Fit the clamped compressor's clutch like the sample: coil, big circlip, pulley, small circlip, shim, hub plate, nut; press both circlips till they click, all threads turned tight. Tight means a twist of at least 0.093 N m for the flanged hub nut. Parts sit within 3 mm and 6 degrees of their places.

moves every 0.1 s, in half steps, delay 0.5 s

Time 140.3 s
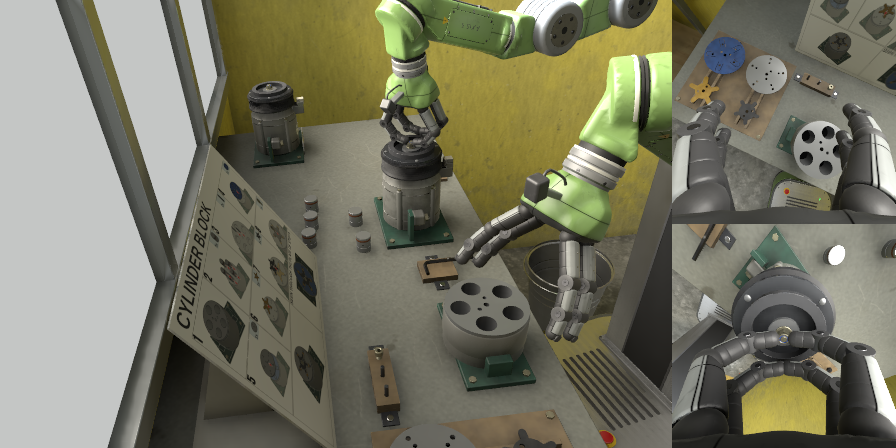C535 R528613479510599514419500559007t519489630i518512630m482504630r482494629e591569500 L542607364451584476452497588126t518574647i518426647m482426647r482574647e634591410

R489500505502406499500t500497500i500502500m500502499r500498499
R486500504500388500500t500497500i500503501r500498500e515498502 Le498502499
R485498500500384500500t500495500i500506500m500507500r500493500
R485498498500386500500m500510501r500492501
R486498495500386500500t500499501i500502501
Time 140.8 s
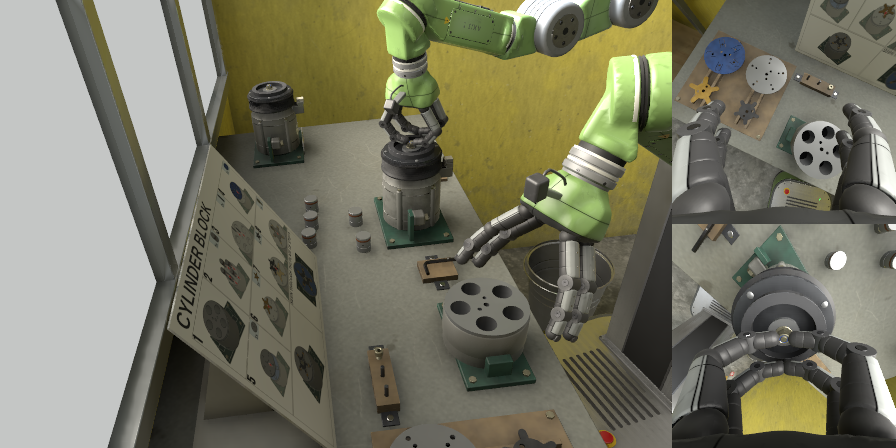C535 R527613480508599515412500548008t519488630i518513630m482506630r482492630e591569500 L542607364451584476452497588126t518574647i518426647m482426647r482574647e634591410

R490498492500386500500i500499501
R491500488500386500500e517496510 Le498502499
R492500488500386500500t499500500
R496498486500386500500
R502498485500386500500
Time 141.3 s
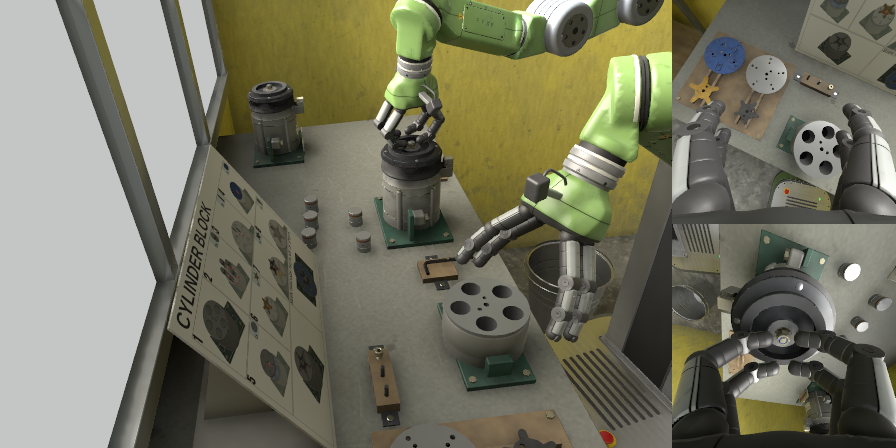C535 R523613480492599515412500452020t519482630i518519630m482514630r482485630e596570501 L542607364451584476452497588126t518574647i518426647m482426647r482574647e634591410

R504498484500386500500
R508500485500386500500
R509498487500388500500e495498505
R513500488500386500500e488502503
R514498492500386500500
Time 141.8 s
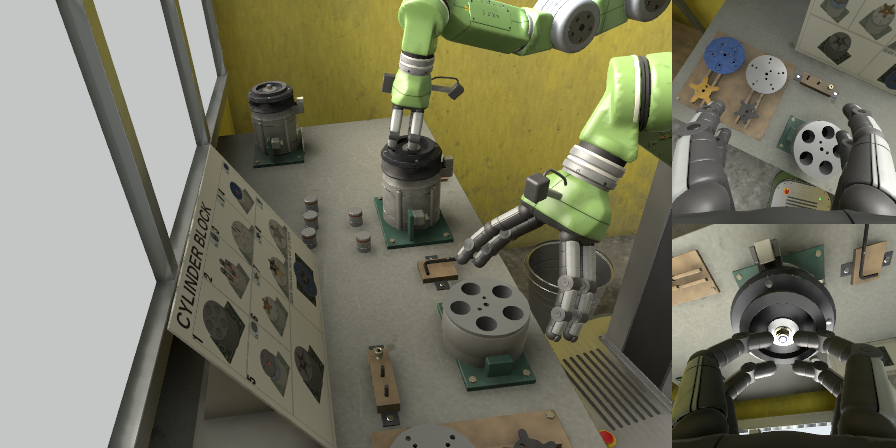C535 R520613476483599501497500400018t518483631i518517631m482517631r482483630e600569504 L542607364451584476452497588126t518574647i518426647m482426647r482574647e634591410

R517498493500386500500e484490500
R520500497500386500500
R519500501500386500500e481482497
R518496503500392500500
R512498505500430500500
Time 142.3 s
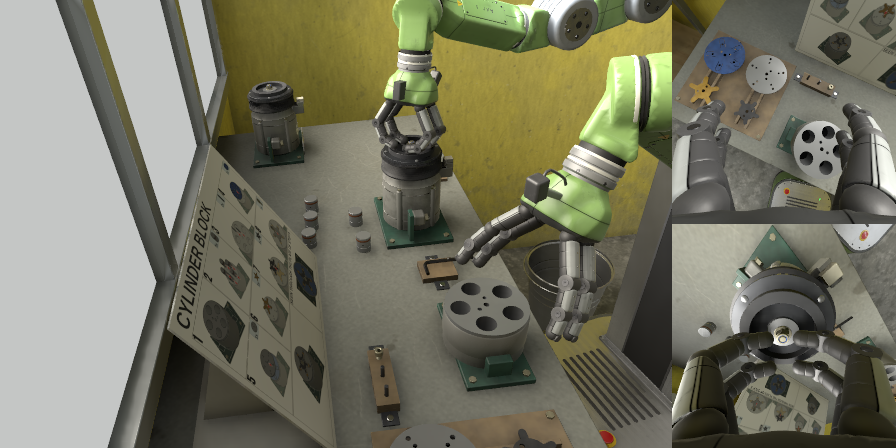C535 R523613471491599486584500446018t518483631i518517631m482517631r482483630e600568506 L542607364451584476452497588126t518574647i518426647m482426647r482574647e633592410

hold
hold
hold
R502498499500502500500t500505500i500495500m500495500r500505500
R502500499500504500500
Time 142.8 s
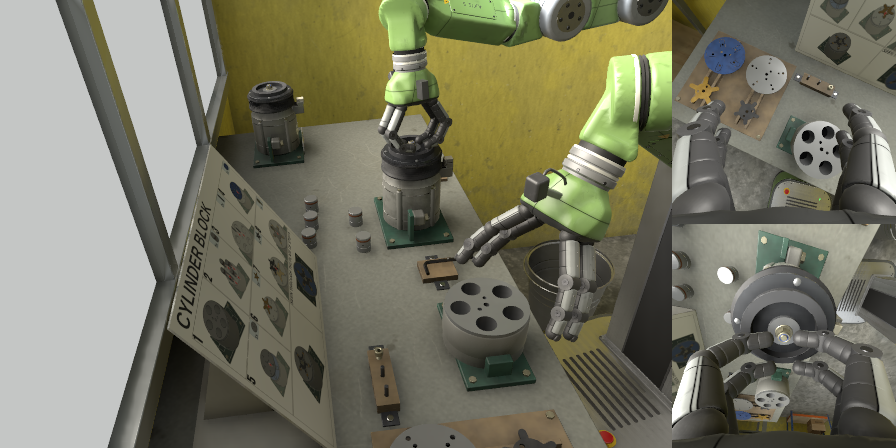C535 R527613471507599484592500540018t518483631i518517631m482517631r482483630e596564505 L542607364451584476452497588126t518574647i518426647m482426647r482574647e633591410

R500500500500504500500i500495500m500495500r500505500
R501500502500506500500t500503500i500494500m500495500r500505500
Rt500498500i500500499m500495500r500505500
R501500502500506500500i500500499m500495500r500505500
R500500500500510500500m500495500r500505500
R498498501498518501500t500504498i500494497m500496497r500503497
